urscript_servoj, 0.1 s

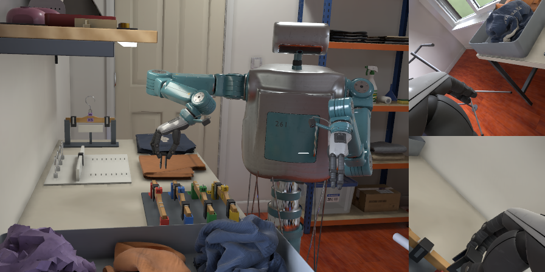R joints 107 72 -106 128 48 -107 120, 437 -427 164, 5 -14 -99, 37 -92 15, 17, tips 15 31 124, 23 63 125, 7 63 125. L joints 46 0 -21 110 0 -111 21, 544 118 164, 0 0 -100, -100 0 0, 96, tips 15 12 123, 21 -106 124, 4 -106 125. Torso joints 274. Base. Camera 1860 -55 548, -96 -16 -21, -17 98 4
servoj([1.8689, 1.2577, -1.8490, 2.2255, 0.8452, -1.8729, 2.0961]) # right
rq_move(211) # right
set_thumb([0.015, 0.031, 0.124]) # right
set_index([0.023, 0.063, 0.125]) # right
set_middle([0.007, 0.063, 0.125]) # right
servoj([0.8108, -0.0062, -0.3604, 1.9181, -0.0033, -1.9302, 0.3589]) # left
rq_move(0) # left
set_thumb([0.015, 0.012, 0.123]) # left
set_index([0.021, -0.106, 0.124]) # left
set_middle([0.004, -0.106, 0.125]) # left
set_torso([0.274])
set_base([0.000, 0.000, 0.0000])

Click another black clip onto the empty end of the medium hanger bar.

servoj([1.8700, 1.0619, -1.8521, 2.2146, 0.9480, -1.9541, 2.2664]) # right
rq_move(249) # right
set_thumb([0.016, 0.041, 0.122]) # right
set_index([0.023, 0.058, 0.124]) # right
set_middle([0.006, 0.059, 0.123]) # right
servoj([0.8091, -0.0057, -0.3591, 1.9186, -0.0021, -1.9289, 0.3586]) # left
set_base([0.000, 0.000, 0.0002])
